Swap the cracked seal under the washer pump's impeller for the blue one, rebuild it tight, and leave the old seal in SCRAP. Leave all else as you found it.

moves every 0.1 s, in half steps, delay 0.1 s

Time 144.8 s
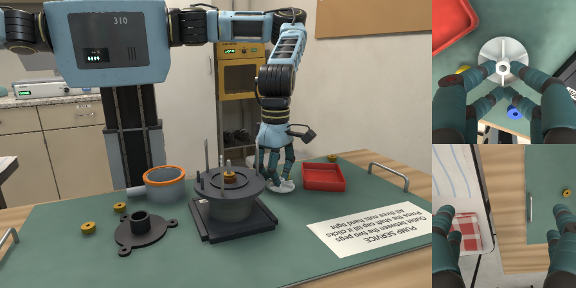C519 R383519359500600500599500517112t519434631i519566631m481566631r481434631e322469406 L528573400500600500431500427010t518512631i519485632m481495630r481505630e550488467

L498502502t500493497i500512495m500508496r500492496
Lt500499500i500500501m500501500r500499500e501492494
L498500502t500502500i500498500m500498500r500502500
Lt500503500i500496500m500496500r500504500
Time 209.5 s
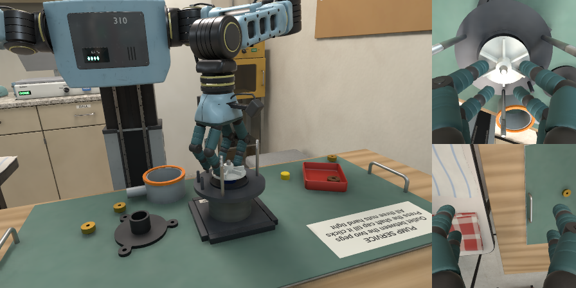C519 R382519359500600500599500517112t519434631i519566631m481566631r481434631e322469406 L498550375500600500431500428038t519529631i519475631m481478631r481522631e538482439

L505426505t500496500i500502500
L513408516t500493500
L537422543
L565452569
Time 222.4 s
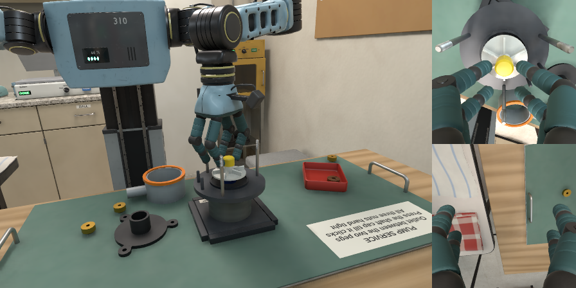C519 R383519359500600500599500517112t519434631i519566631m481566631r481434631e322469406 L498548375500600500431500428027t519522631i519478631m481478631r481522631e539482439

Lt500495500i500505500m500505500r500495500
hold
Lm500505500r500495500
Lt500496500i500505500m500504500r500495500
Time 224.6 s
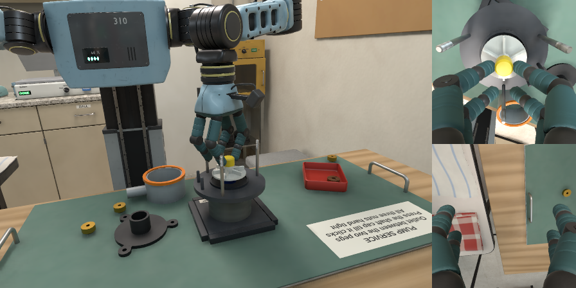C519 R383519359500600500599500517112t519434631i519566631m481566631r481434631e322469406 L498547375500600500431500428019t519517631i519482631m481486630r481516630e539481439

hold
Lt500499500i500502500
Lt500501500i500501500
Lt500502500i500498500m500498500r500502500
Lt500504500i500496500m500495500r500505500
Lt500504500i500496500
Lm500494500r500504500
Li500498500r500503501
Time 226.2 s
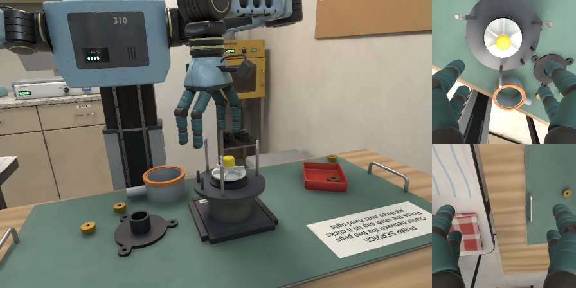C519 R383519359500600500599500517112t519434631i519566631m481566631r481434631e322469406 L490535380500600499441500420096t519557631i519444632m481444631r481556631e538476439

L399532566502454500500
L406558561502458502500
L419576555500462502500
L432578549500468502500
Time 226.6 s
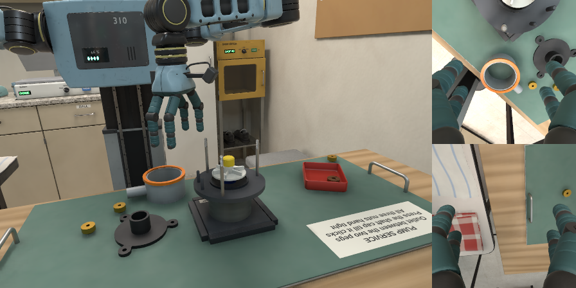C519 R382519359500600500599500517112t519434631i519566631m481566631r481434631e322469406 L473543390501600500463500407097t519557631i519444632m481444631r481556631e535478434

L445572541500474502500e477524471
L460560528500482502500e478518475
L476548518
L491534509
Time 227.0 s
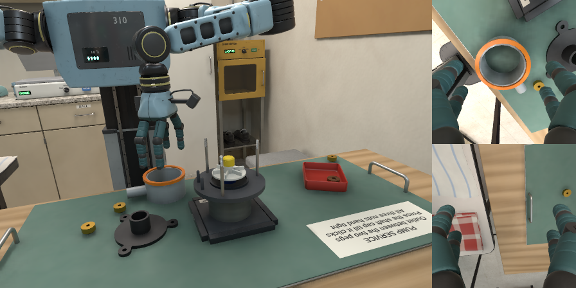C519 R382519359500600500599500517112t519434631i519566631m481566631r481434631e322469406 L466554395501600500476500403097t519557631i519444632m481444631r481556631e531482430

L499518504
hold
L500500502
hold
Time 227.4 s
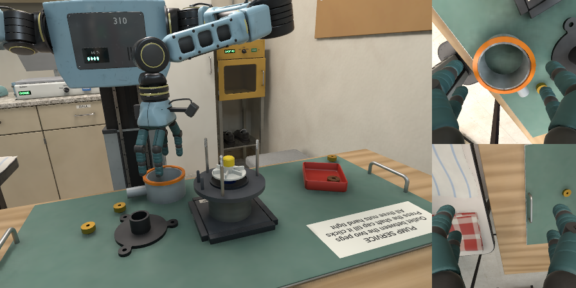C519 R382519359500600500599500517112t519434631i519566631m481566631r481434631e322469406 L465557396500600500476500403097t519557631i519444632m481444631r481556631e531483430

hold
L500522502500498500500
L500546502
L502556502
L502548502500498500500
L500534502
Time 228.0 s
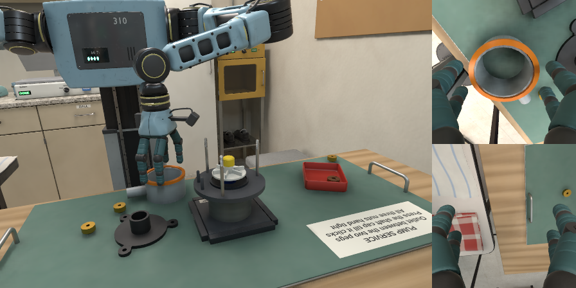C519 R382519359500600500599500517112t519434631i519566631m481566631r481434631e322469406 L465564395500600500477501403097t519557631i519444632m481444631r481556631e530487429

L501524504t500495500i500504500m500505500r500495500
L500516502
L500512502t500495500m500505500r500495500
L500508502t500495500i500504500m500505500r500495500
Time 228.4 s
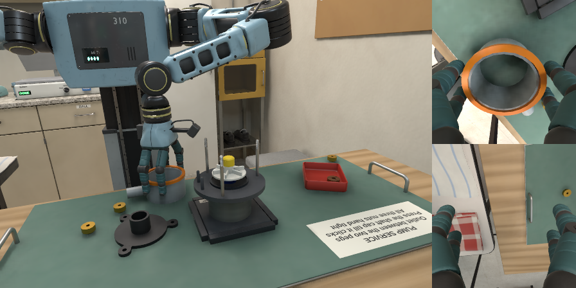C519 R382519359500600500599500517112t519434631i519566631m481566631r481434631e322469406 L465568396500600501477501403090t519553631i519447632m481447631r481553631e530488428

Lt500495500m500505500r500495500
Lt500495500i500504500m500505500r500495500
Lt500499500i500504500m500501500r500495500
Lt500497500m500505500
L500498502t500491501i500511501m500513501r500488501
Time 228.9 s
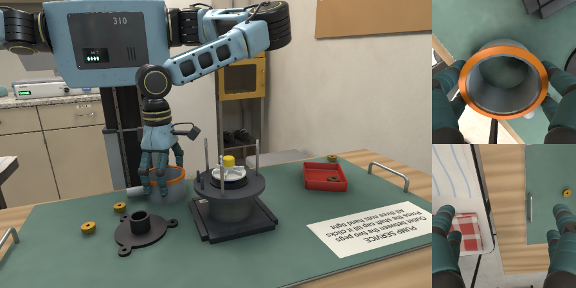C519 R382519359500600500599500517112t519434631i519566631m481566631r481434631e322469406 L465569396500600500477501403079t519546631i519451631m481452631r481547631e530489428

Lt500486500i500519500m500522500r500480500
Lt500485500i500521500m500523499r500478499
hold
L500496502
L500482502
L500464502
L500436502
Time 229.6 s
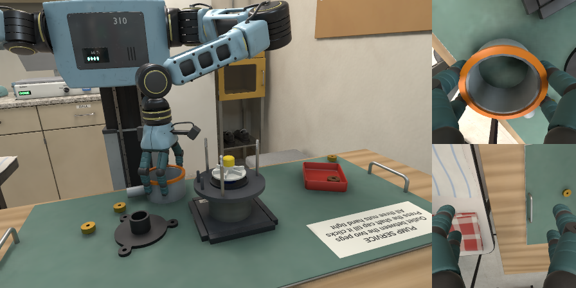C519 R382519359500600500599500517112t519434631i519566631m481566631r481434631e322469406 L465568395501600500477500403077t519546631i519452631m481453631r481546631e530488429

L502412502
L504388499e514450514
L506374499e508444513
L508368497500500500500e508442515
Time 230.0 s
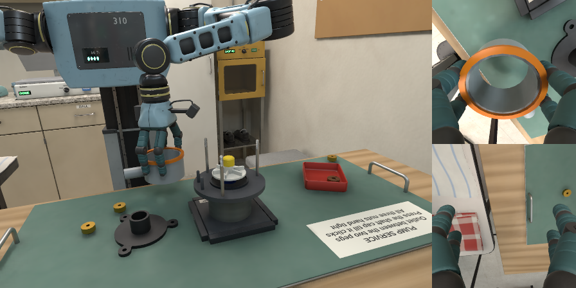C519 R382519359500600500599500517112t519434631i519566631m481566631r481434631e322469406 L466555395500600500477500403077t519546631i519452631m481453631r481546631e532483430

L513370494
L539394476
L568426455
L594458437
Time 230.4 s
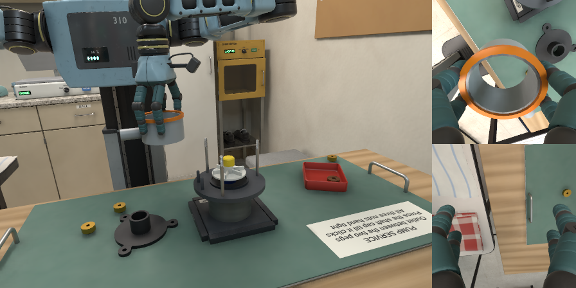C519 R382519359500600500599500517112t519434631i519566631m481566631r481434631e322469406 L470531393500600500477500403077t519546631i519452631m481453631r481546631e535473435

L605480432
L607492429
L603498434
L590498442
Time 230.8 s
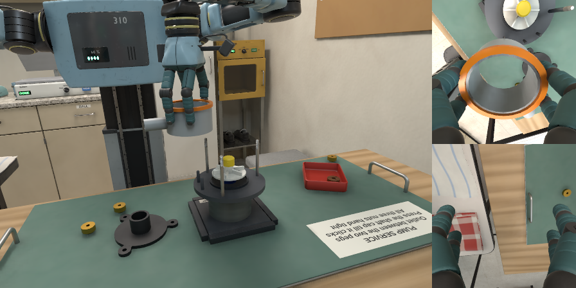C519 R383519359500600500599500517112t519434631i519566631m481566631r481434631e322469406 L488527380499600501477501403077t519546631i519452631m481453631r481546631e538474439

L576500452
L552508468498502498500
L532516481
L513514492
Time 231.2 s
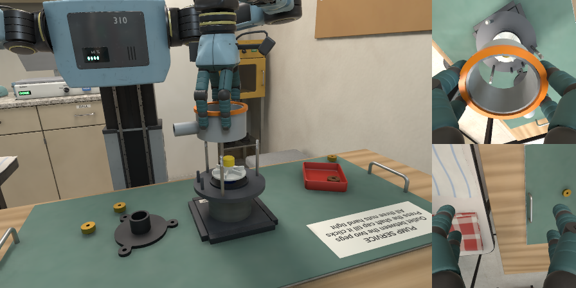C519 R383519359500600500599500517112t519434631i519566631m481566631r481434631e322469406 L500528372499600501477500403077t519546631i519452631m481453631r481546631e538475439

hold
hold
hold
L500518502
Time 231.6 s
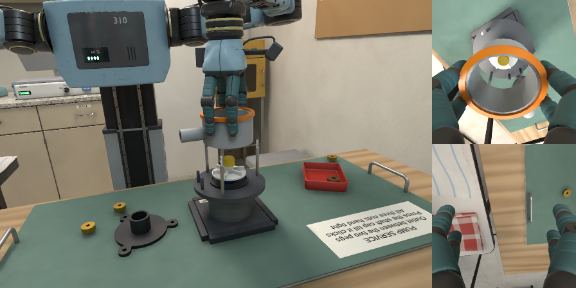C519 R383519359500600500599500517112t519434631i519566631m481566631r481434631e322469406 L501530371500600500476500403077t519546631i519452631m481453631r481546631e538476439

L500538502
L501554504
L499556504e500514498
L499554504e497512494
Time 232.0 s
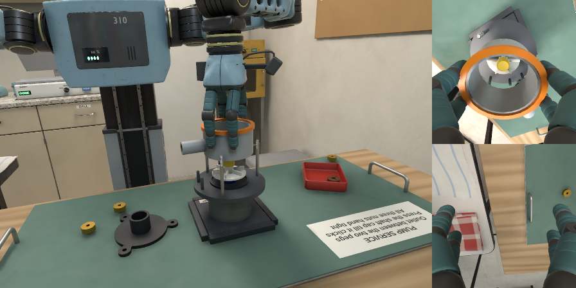C519 R383519359500600500599500517112t519434631i519566631m481566631r481434631e322469406 L501538371500600500476500403077t519546631i519452631m481453631r481546631e538478439

L498548502
L500538502
L500530502
L500522502
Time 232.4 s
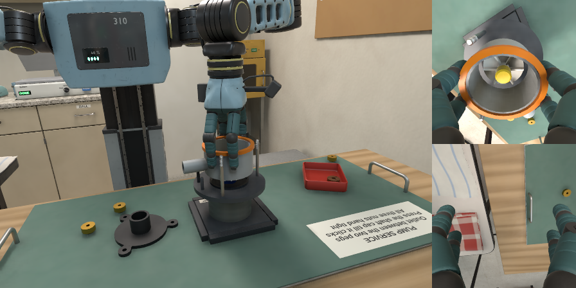C519 R383519359500600500599500517112t519434631i519566631m481566631r481434631e322469406 L501546371500600500476500403077t519546631i519452631m481453631r481546631e538480438

L498516502
L498510502
L498508502
L500506502
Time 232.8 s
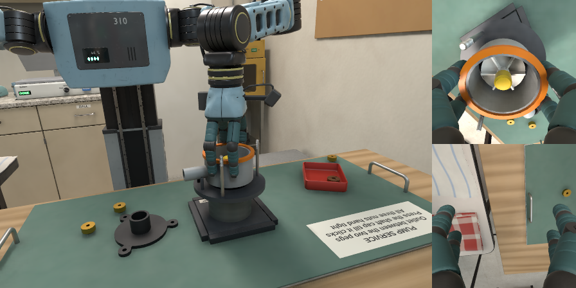C519 R383519359500600500599500517112t519434631i519566631m481566631r481434631e322469406 L501548371500600500476500403077t519546631i519452631m481453631r481546631e538481438

L500506502
L501506504
L500508502
hold
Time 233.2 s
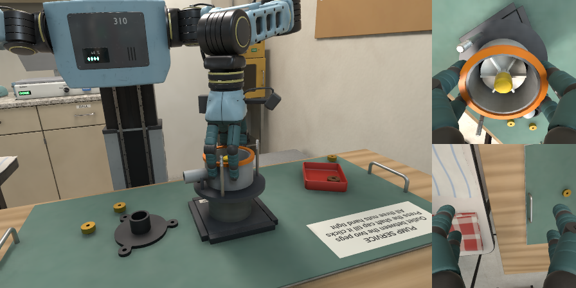C519 R383519359500600500599500517112t519434631i519566631m481566631r481434631e322469406 L501550371500600500476500403077t519546631i519452631m481453631r481546631e538482438

hold
L498500502
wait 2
Lt500493500i500510500m500511500r500490500
Lt500499500i500499500m500499500r500499500
Lt500502500i500498500m500498500r500502500
Lt500504500i500496500m500496500r500504500
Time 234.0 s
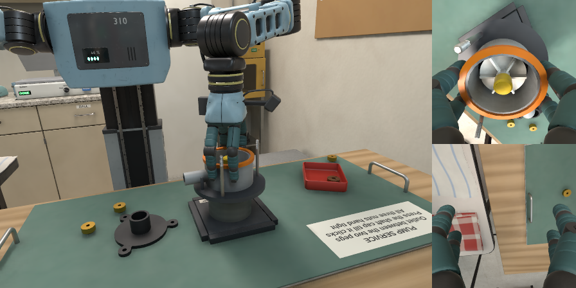C519 R382519359500600500599500517112t519434631i519566631m481566631r481434631e322469406 L501550371500600500476500403082t519547631i519449631m481450631r481547631e538482438

Lt500511500i500491500m500491500r500511500
Lt500512500i500490500m500491500r500511500
Lt499507500i500494500m500495500r500507500
Lt499501500i500501500m500499500r500502500
L500488502i500503500m500501500
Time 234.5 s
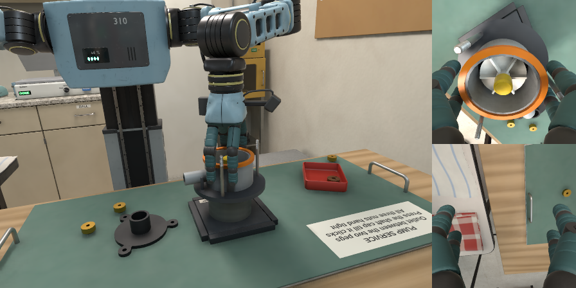C519 R383519359500600500599500517112t519434631i519566631m481566631r481434631e322469406 L501550371500600500476500403102t519558631i519440631m481442631r481557631e538482438

L500468502t500499500
L496442503
L492416501500502500500
L469418495500510500500t500488500i500511500m500512500r500488500
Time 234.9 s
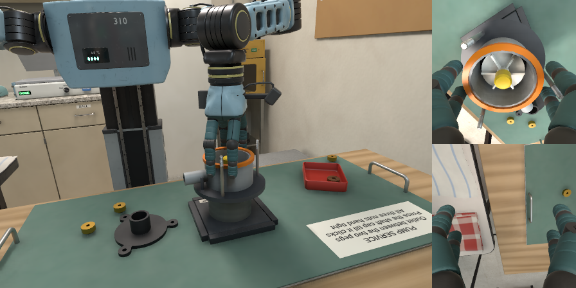C519 R383519359500600500599500517112t519434631i519566631m481566631r481434631e322469406 L501544371500600500476500403097t518557631i519443631m481443631r481557631e538479438

L433440486500524500500i500512500
L402468478500534500500t500488500i500511500m500512500r500489500
L385488473500540500500t500488500i500511500m500512500r500489500
L381500473500542500500t500488500i500511500m500512500r500489500e429494430
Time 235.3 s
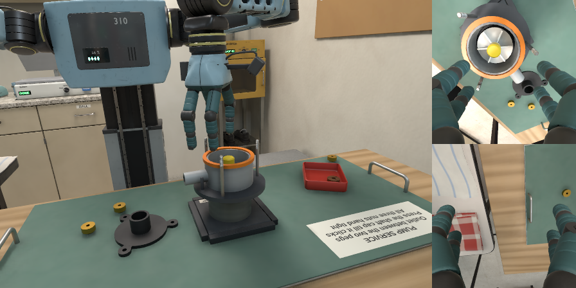C519 R383519359500600500599500517112t519434631i519566631m481566631r481434631e322469406 L489534368500600500463500407073t518544631i519454631m481455631r481546631e531477430

L383508473500542500500t500488500i500511500m500512500r500489500e423498433
L395530477500538500500t500488500i500511500m500512500r500488500e429508444
L417564484498530500500t500495500i500512500m500511500r500488500e441524456
L440594489498522500500t500495500i500505500m500505500r500495500
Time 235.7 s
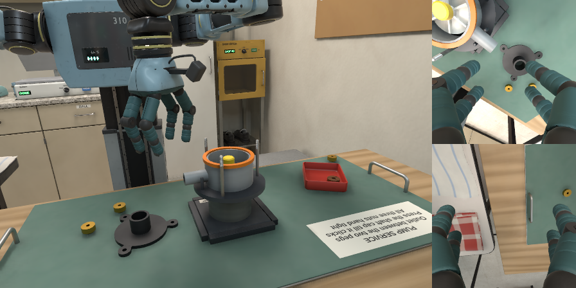C519 R382519359500600500599500517112t519434631i519566631m481566631r481434631e322469406 L469537363501600501441501419046t518529631i519467631m481469631r481533631e519477420

L456608492498516502500t500497500i500506500m500505500r500494500
L467602493498512502500t500497499i500504499m500504499r500496499
L475590496498510502500t500493499i500510498m500510498r500490498
L484572498t500497499i500504499m500504499r500496499
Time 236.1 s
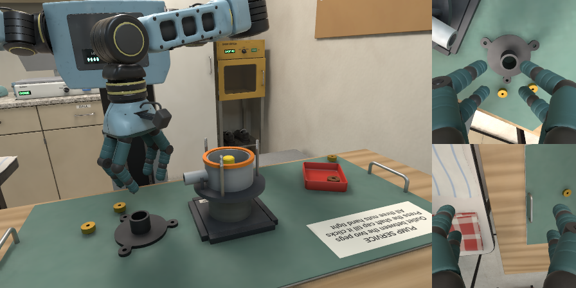C519 R382519359500600500599500517112t519434631i519566631m481566631r481434631e322469406 L462553362500600501434501425036t518526631i519473631m481474631r481527631e513484416

L492554501498504500500t500501500i500500501m500499500r500501500
L498536502i500497501m500496501r500503501
Lt500502501m500497501
hold
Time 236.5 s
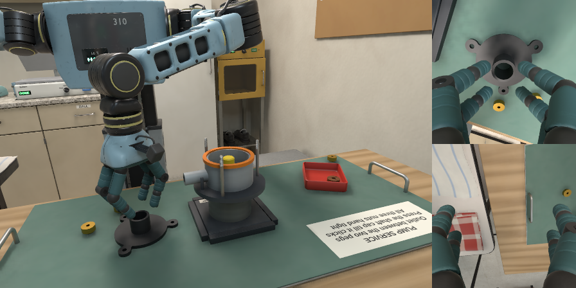C519 R382519359500600500599500517112t519434631i519566631m481566631r481434631e322469406 L459564361500600500431500427032t518525631i519476631m481476631r481524631e510489415

hold
hold
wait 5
L503514504
L503528504
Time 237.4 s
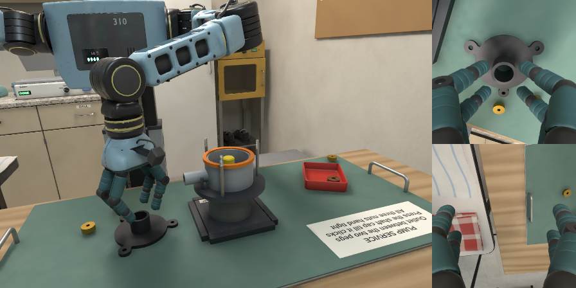C519 R382519359500600500599500517112t519434631i519566631m481566631r481434631e322469406 L459565361500600500431500427033t518525631i519475631m481475631r481525631e510490415

L502534502
L502528502
L502520502
L501514504t500495500i500505500m500505500r500495500
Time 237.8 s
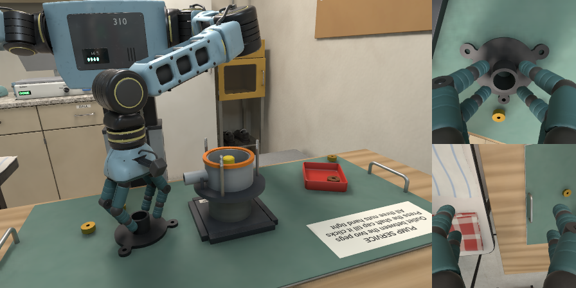C519 R382519359500600500599500517112t519434631i519566631m481566631r481434631e322469406 L460569361500600500432500427033t518525631i519475631m481475631r481525631e510492415

L501510504
L501508504t500494500i500505500m500505500r500495500
Lt500494500i500505500m500505500r500495500
L500502502t500494500i500505500m500505500r500495500
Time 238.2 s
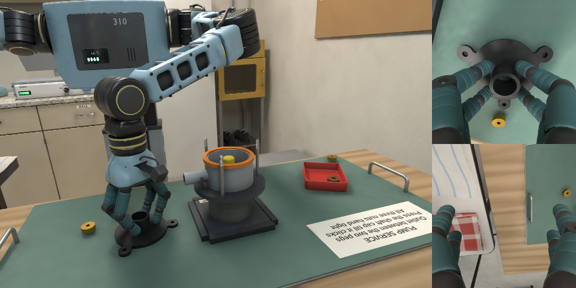C519 R382519359500600500599500517112t519434631i519566631m481566631r481434631e322469406 L460572361500600500432500427023t518519631i519480631m481480631r481520631e509493415

Lt500494500i500505500m500505500r500495500
L500498502t500494500i500505500m500505500r500495500
Lt500500499i500505500m500499500r500495500
Lt500496498i500505498m500505498r500495498
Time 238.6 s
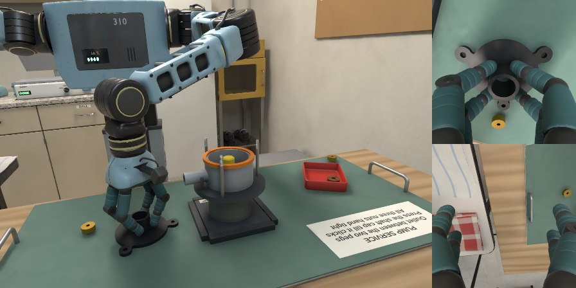C519 R382519359500600500599500517112t519434631i519566631m481566631r481434631e322469406 L460572361500600500431500427014t519514632i519484632m481483632r481516632e509493415

Lt500492496i500511495m500512495r500490495
Lt500488496i500516493m500518493r500485493
Lt500489496i500516493r500485493
L500496502
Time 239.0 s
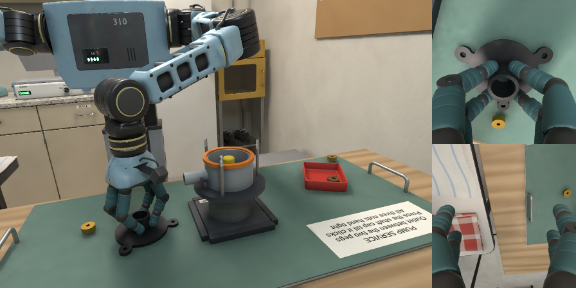C519 R382519359500600500599500517112t519434631i519566631m481566631r481434631e322469406 L460572361500600500432500427010t519513630i519486631m481485631r481514631e509493415

L502482502
L502466502r500486494
L505440503
L509418507
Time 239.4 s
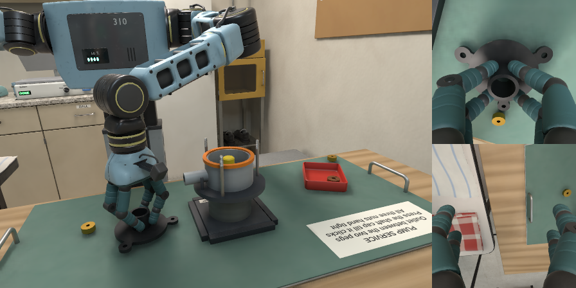C519 R382519359500600500599500517112t519434631i519566631m481566631r481434631e322469406 L460569361500600500431500427010t519512630i519486631m481485631r481514630e510491415

L515394506
L519382507
L523376507
L530376510
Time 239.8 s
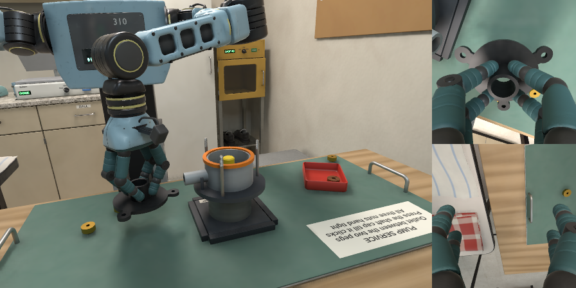C519 R382519359500600500599500517112t519434631i519566631m481566631r481434631e322469406 L462551362500600499431500427010t519512630i519486631m481485631r481514630e515482417

L549390515
L574412521
L601444527
L616470529e567488557
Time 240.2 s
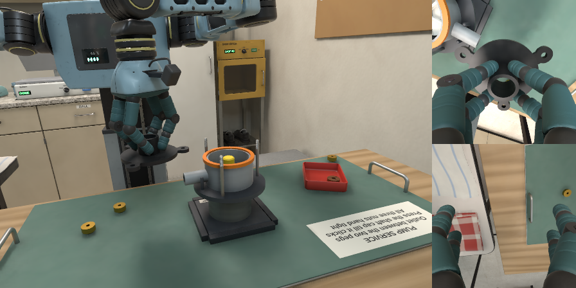C519 R382519359500600500599500517112t519434631i519566631m481566631r481434631e322469406 L469534364500600499431500427010t519512630i519486631m481485631r481514630e521476421

L620486531e566494561
L616494531
L601496527
L582498522
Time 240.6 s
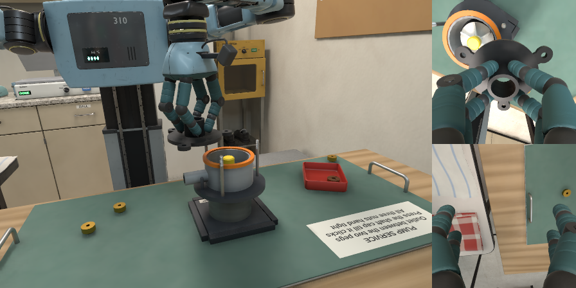C519 R383519359500600500599500517112t519434631i519566631m481566631r481434631e322469406 L492530369500600499431499427010t519512630i519486631m481485631r481514630e535475435

L555506516
L532514511
L513514506
hold
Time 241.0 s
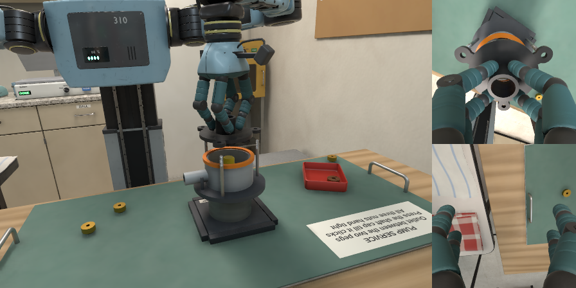C519 R383519359500600500599500517112t519434631i519566631m481566631r481434631e322469406 L501532371500600500431500427010t519512630i519486631m481485631r481514630e538477439

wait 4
L498498502
hold
hold
L498502502t499491496m501516493r501486494
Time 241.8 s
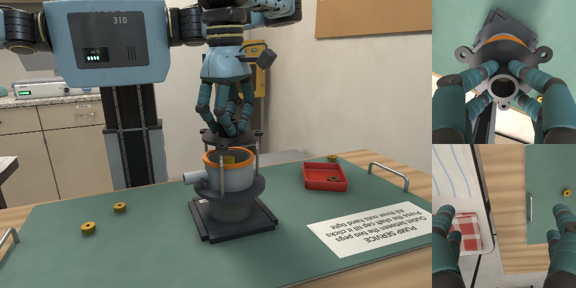C519 R383519359500600500599500517112t519434631i519566631m481566631r481434631e322469406 L501532371500600500431500427010t519512630i519486631m481485631r481514630e538477439

L498508502m501516493r501486494
L498510502500502500500i501516493r501486495
L498510502
L498510502500502500500
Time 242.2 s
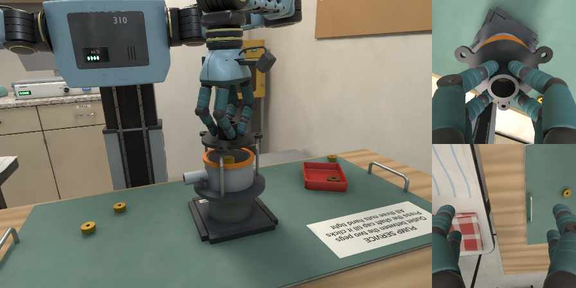C519 R383519359500600500599500517112t519434631i519566631m481566631r481434631e322469406 L501534371500600500431500428010t519512630i519486631m481485631r481514631e538477439

L501508504
L501508504
L500506502
L498506502
